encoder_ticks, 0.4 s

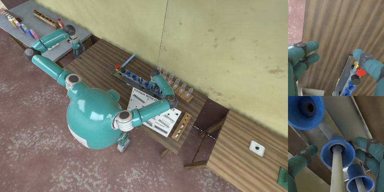R joints 88 53 -79 92 -92 79 -92, 502 -160 82, 1 1 -100, 87 -49 1, 61, tips 0 -40 145, 12 38 146, -12 38 147. L joints 87 121 -61 114 -64 97 32, 296 471 314, 0 0 -100, 97 24 0, 56, tips 0 37 145, 12 -36 147, -12 -36 147. Torso joints 471. Base. Camera -142 -476 1219, 41 26 -88, 58 -81 3
3052,2650,1148,3100,1006,2942,998,61,0,-40,145,12,38,146,-12,38,147,3033,3427,1350,3349,1316,3150,2411,56,0,37,145,12,-36,147,-12,-36,147,471,0,0,2048

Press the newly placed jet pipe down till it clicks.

3072,2661,1157,3109,1025,2967,1001,61,0,-40,145,12,38,147,-12,38,147,3037,3433,1353,3351,1319,3152,2409,56,0,37,145,12,-36,146,-12,-36,146,469,0,0,2048
